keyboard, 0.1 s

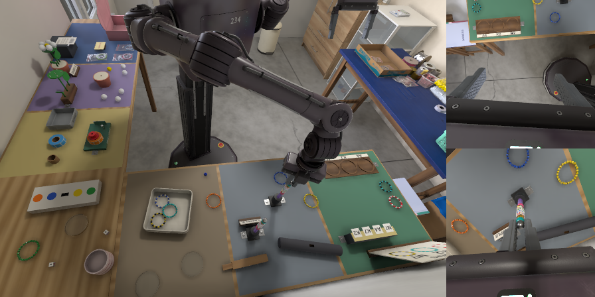R 274 599 291, 0 100 0, 94 0 -34, 12. L 470 338 741, 7 90 -42, -100 8 -1, 110. Base. Camera 794, 7 82 56, 100 -8 0

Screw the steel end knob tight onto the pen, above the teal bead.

R> e10 x11
